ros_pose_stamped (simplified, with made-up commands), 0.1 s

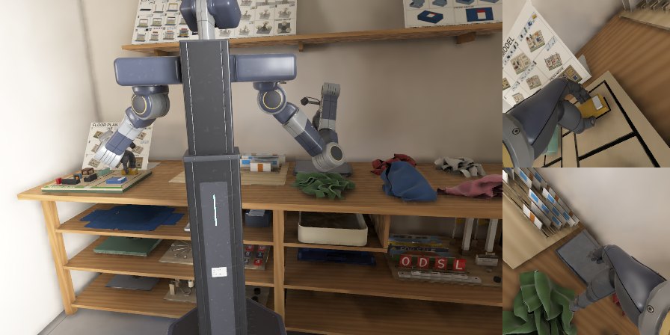R 352 -462 223, 0 0 -100, 100 0 0, 96, tips 15 -12 123, 21 106 124, 4 106 125, -13 107 122, -28 104 102. L 612 480 50, 14 2 -99, -97 22 -13, 31, tips 15 -23 124, 24 -69 126, 6 -69 125, -11 -42 56, -22 -42 51. Base. Camera -1050 -48 477, 96 -7 -26, -8 -100 -3
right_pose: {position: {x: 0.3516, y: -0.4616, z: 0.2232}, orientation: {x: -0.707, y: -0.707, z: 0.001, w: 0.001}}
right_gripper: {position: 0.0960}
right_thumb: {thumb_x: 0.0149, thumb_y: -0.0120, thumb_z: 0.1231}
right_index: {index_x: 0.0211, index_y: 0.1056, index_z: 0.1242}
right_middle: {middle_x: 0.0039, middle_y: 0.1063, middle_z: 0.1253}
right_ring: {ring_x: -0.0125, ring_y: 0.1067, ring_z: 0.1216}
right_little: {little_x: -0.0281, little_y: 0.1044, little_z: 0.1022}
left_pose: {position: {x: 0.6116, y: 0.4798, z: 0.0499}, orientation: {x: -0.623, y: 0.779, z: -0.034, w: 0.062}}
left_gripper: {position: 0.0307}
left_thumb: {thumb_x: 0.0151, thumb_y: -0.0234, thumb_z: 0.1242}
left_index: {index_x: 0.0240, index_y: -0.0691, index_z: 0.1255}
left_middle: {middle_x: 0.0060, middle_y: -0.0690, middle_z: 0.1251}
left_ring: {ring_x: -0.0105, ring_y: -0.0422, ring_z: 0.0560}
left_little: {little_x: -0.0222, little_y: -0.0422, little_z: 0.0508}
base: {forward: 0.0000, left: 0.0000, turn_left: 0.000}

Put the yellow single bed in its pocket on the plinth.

right_pose: {position: {x: 0.3517, y: -0.4615, z: 0.2232}, orientation: {x: -0.707, y: -0.707, z: 0.000, w: 0.001}}
left_pose: {position: {x: 0.6091, y: 0.4786, z: 0.0492}, orientation: {x: -0.623, y: 0.779, z: -0.033, w: 0.063}}
left_gripper: {position: 0.0157}
left_thumb: {thumb_x: 0.0170, thumb_y: -0.0449, thumb_z: 0.1185}
left_index: {index_x: 0.0227, index_y: -0.0583, index_z: 0.1230}
left_middle: {middle_x: 0.0056, middle_y: -0.0591, middle_z: 0.1219}
left_ring: {ring_x: -0.0107, ring_y: -0.0424, ring_z: 0.0559}
left_little: {little_x: -0.0217, little_y: -0.0422, little_z: 0.0506}
